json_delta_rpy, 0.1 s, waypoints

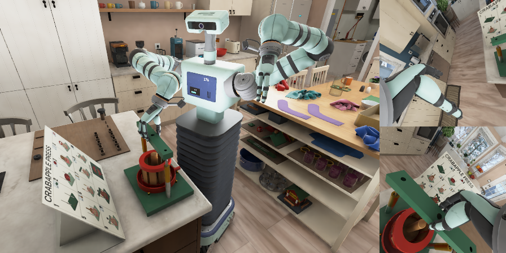R 512 93 244, 0 2 -100, 96 -28 -1, 31, tips 15 13 107, 20 57 108, 2 56 108. L 312 392 422, 0 0 -100, -91 -42 0, 81, tips 13 10 103, 18 -89 104, 3 -90 105. Base. Camera 924 603 644, -68 -54 -49, -63 78 1

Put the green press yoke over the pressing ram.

{"right": {"position": {"x": 0.0, "y": 0.0, "z": -10.0}, "rotation": {"roll": 0.3, "pitch": 0.2, "yaw": 0.1}, "grip": 0.19, "thumb": {"thumb_x": -0.6, "thumb_y": 16.9, "thumb_z": -2.1}, "index": {"index_x": -0.8, "index_y": -8.9, "index_z": -2.3}, "middle": {"middle_x": 0.8, "middle_y": -11.1, "middle_z": -4.0}}, "left": {"position": {"x": 0.2, "y": -0.6, "z": 0.2}, "rotation": {"roll": 0.1, "pitch": 0.1, "yaw": -0.6}}, "base": {"forward": 0.0, "left": -0.2, "turn_left": 0.0}}
